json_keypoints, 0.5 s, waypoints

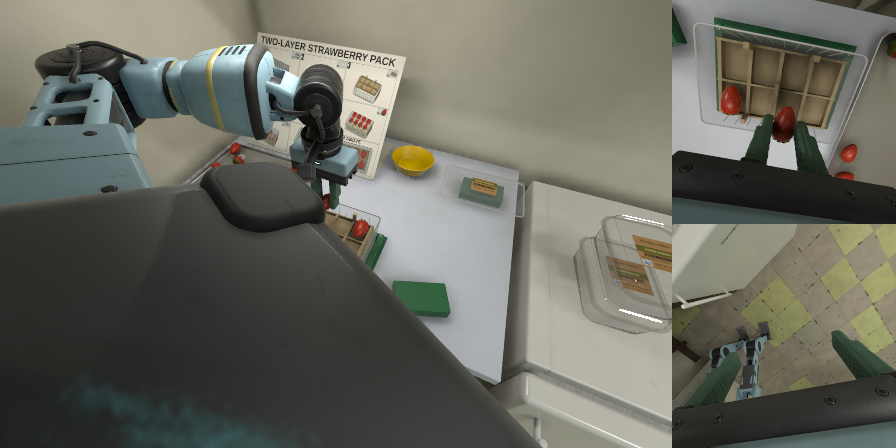R 331 -373 200, 0 0 -100, 0 -100 0, 110. L 358 404 116, 1 -2 -100, -42 91 -2, 26. Base. Head 53 50. Camera 125 62 525, 39 52 -76, 80 -60 0
{"right": {"points": [330.6, -373.0, 320.0, 330.6, -308.1, 199.9, 330.7, -438.1, 200.1]}, "left": {"points": [356.1, 406.8, 236.3, 348.0, 425.3, 115.7, 367.5, 383.4, 116.9]}, "base": [0.0, 0.0, 0.000], "head": [0.928, 0.866]}

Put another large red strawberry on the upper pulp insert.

{"right": {"points": [330.4, -373.2, 320.0, 330.5, -308.2, 200.0, 330.5, -438.2, 200.0]}, "left": {"points": [372.7, 371.4, 232.7, 363.3, 391.3, 112.6, 384.1, 352.1, 112.7]}, "base": [0.3, -0.4, -0.001]}
